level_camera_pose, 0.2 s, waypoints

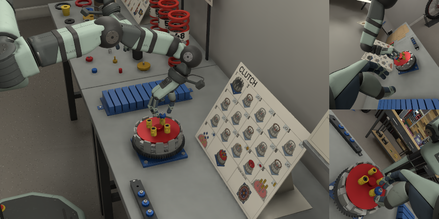R -12 924 1321, 0 100 0, -94 0 -34, 26, tips 11 21 104, 20 59 105, 5 59 105, -8 35 49. L -151 801 1534, 4 97 -26, -76 20 62, 29, tips 13 -18 105, 20 -60 105, 5 -60 106, -8 -34 55. Base. Camera 1054, -1 57 82, 100 1 0
R497731580500600500406500466026t500500500i500500500m500500500r500500500 L462700633504597474424520562029t500500500i500500500m500500500r500500500 B500500500

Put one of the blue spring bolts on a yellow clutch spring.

R497731581500600500433500426029t500499500i500501500m500502500r500499504 L462700634504596474424520562029r500500499
